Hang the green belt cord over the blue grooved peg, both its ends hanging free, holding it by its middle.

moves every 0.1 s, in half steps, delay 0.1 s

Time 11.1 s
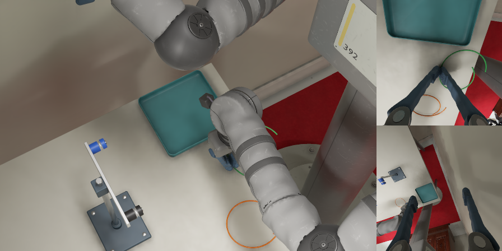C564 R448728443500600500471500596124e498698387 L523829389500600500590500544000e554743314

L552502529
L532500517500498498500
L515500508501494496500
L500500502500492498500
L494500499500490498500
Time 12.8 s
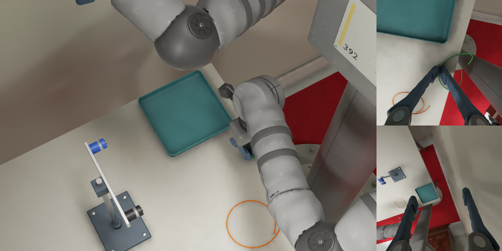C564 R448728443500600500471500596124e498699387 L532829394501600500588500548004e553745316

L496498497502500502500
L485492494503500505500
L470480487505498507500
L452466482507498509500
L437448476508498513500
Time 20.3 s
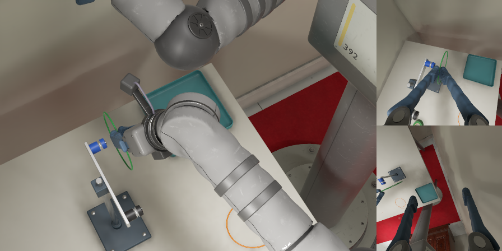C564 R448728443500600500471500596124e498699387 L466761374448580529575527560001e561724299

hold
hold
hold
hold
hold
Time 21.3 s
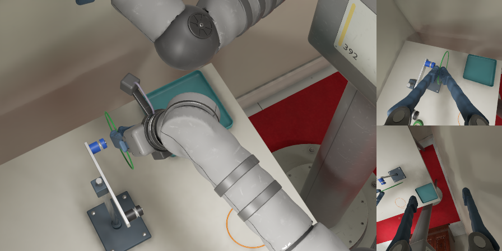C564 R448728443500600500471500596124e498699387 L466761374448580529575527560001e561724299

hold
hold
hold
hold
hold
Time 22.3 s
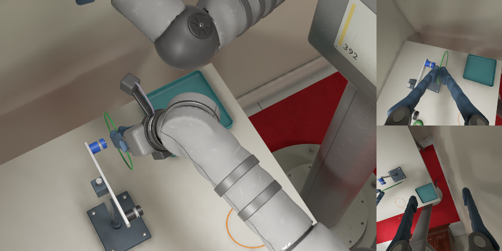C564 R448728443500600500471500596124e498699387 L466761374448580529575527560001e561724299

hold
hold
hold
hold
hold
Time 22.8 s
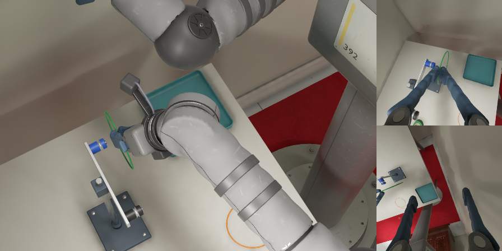C564 R448728443500600500471500596124e498699387 L466761374448580529575527560001e561724299

hold
hold
hold
hold
hold
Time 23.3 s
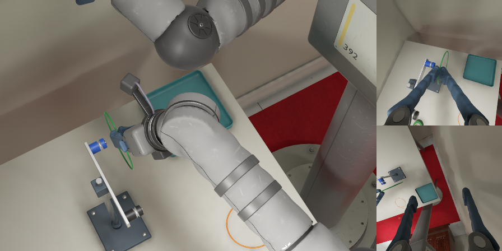C564 R448728443500600500471500596124e498699387 L466761374448580529575527560001e561724299

hold
hold
hold
hold
hold
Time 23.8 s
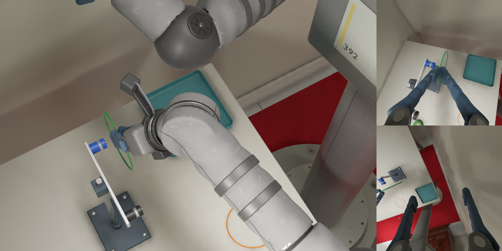C564 R448728443500600500471500596124e498699387 L466761374448580529575527560001e561724299

hold
hold
hold
hold
hold
hold
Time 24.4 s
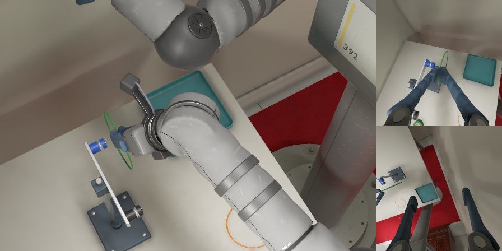C564 R448728443500600500471500596124e498699387 L466761374448580529575527560001e561724299

hold
hold
hold
hold
hold
hold
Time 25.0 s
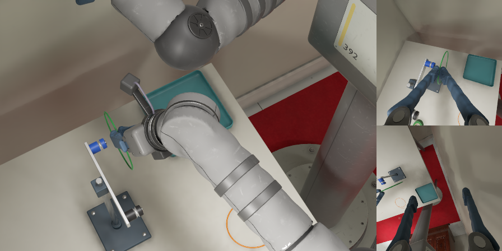C564 R448728443500600500471500596124e498699387 L466761374448580529575527560001e561724299

hold
hold
hold
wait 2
L492500497
L485500492
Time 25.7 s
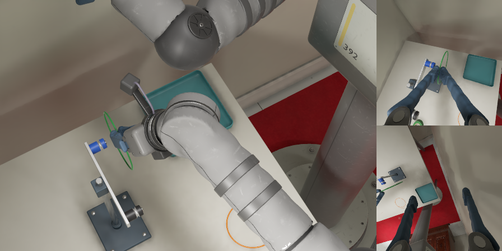C564 R448728443500600500471500596124e498699387 L466761374448580529575527560001e561724299

L473504490
L468506487
L463508488
L463510488
L471510491
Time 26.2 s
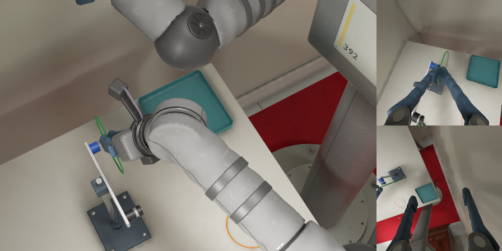C564 R448728443500600500471500596124e498699387 L461762372448580530575526560001e559724301

L479510495
L488506498500500500500
L494504499
hold
hold
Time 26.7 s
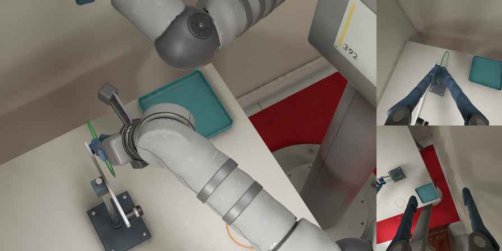C564 R448729443500600500471500596124e498699387 L457763371448580530575526560001e558725303

hold
hold
hold
hold
hold
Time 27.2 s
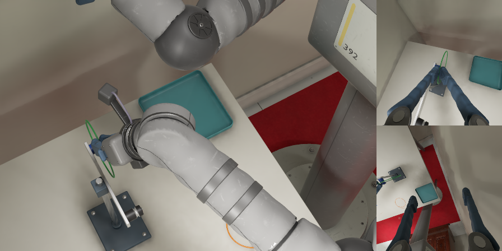C564 R448728443500600500471500596124e498699387 L457763371448580530575526560001e558725303

hold
hold
hold
hold
hold
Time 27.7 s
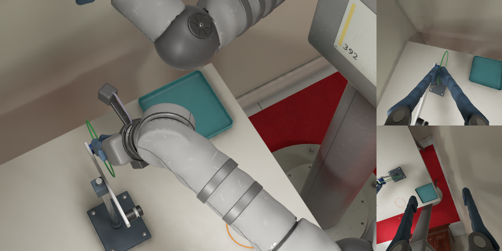C564 R448728443500600500471500596124e498699387 L457763371448580530575526560001e558725303

hold
hold
hold
hold
hold
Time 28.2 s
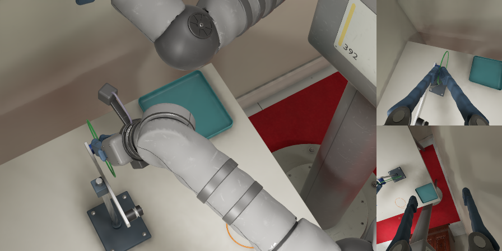C564 R448728443500600500471500596124e498699387 L457763371448580530575526560001e558725303

hold
hold
hold
hold
hold
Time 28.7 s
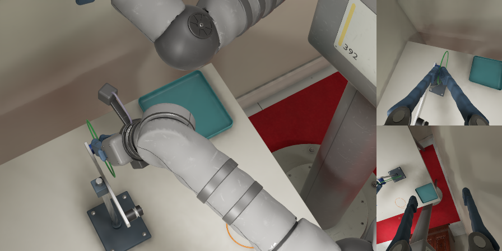C564 R448728443500600500471500596124e498699387 L457763371448580530575526560001e558725303

hold
hold
hold
hold
hold
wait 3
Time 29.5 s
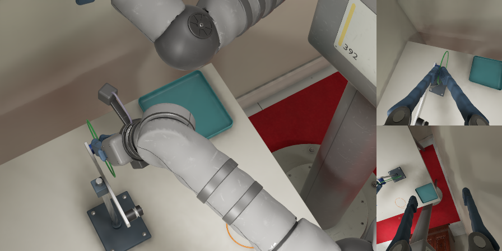C564 R448728443500600500471500596124e498699387 L457763371448580530575526560001e558725303

hold
L500500500500500500510
L500500500500500500508
hold
hold
hold
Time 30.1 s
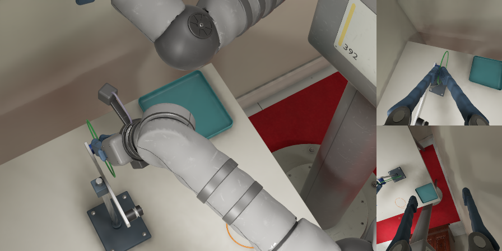C564 R448728443500600500471500596124e498699387 L457763371448580530575526560004e558725303

hold
L500496500
L506482499
L515466494
L543450487e521478473
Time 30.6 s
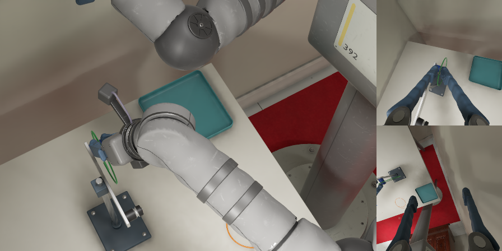C564 R448729443500600500471500596124e498699387 L457763371448580530575526560009e558724303

L568446480500500500540
L585452475500500500540
L589466474500500498540
L579480476500500498540
L564488482500500498540
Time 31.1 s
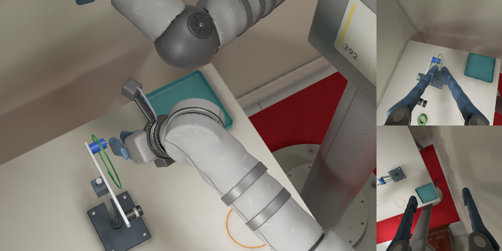C564 R448728443500600500471500596124e498698387 L469754367448580529575527561009e565720295

L542494489500500498540
L521498495500502498540
L509500497500502498528
L502500500
hold
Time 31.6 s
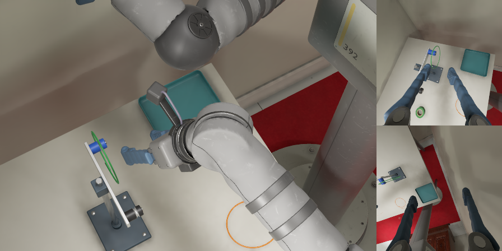C564 R448729443500600500471500596124e498698387 L478752365449581530575526560049e570720290

hold
hold
hold
hold
hold
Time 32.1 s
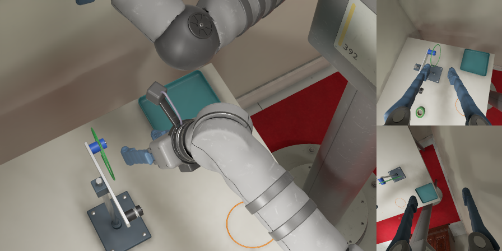C564 R448728443500600500471500596124e498699387 L478752365449581530576526560050e570719290

hold
hold
hold
hold
hold
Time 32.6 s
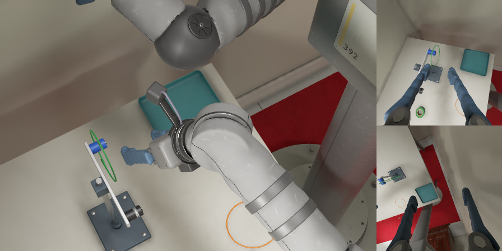C564 R448729443500600500471500596124e498699387 L478752365449581530576526560050e570719290

hold
hold
hold
hold
hold
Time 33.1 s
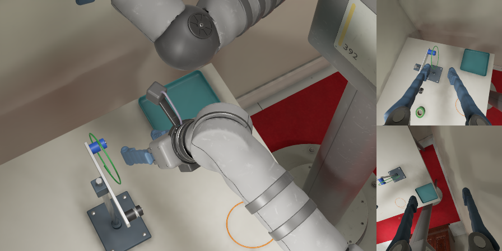C564 R448728443500600500471500596124e498699387 L478752365449581530576526560050e570719290

hold
hold
hold
hold
hold
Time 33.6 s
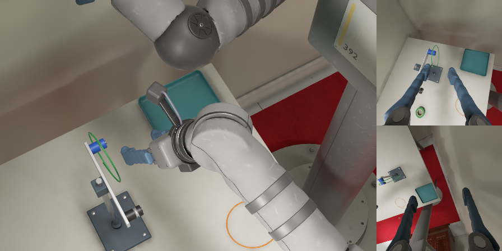C564 R448728443500600500471500596124e498699387 L478752365449581530576526560050e570719290

hold
hold
hold
hold
hold
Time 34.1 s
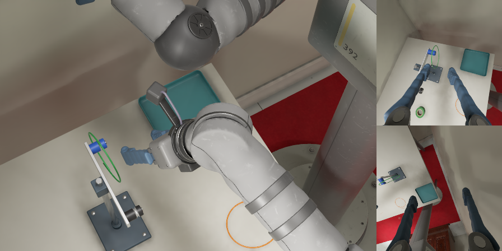C564 R448728443500600500471500596124e498699387 L478752365449581530576526560050e570719290

hold
hold
hold
hold
hold
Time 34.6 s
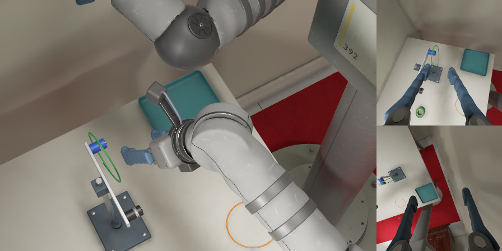C564 R448728443500600500471500596124e498699387 L478752365449581530576526560050e570719290

done
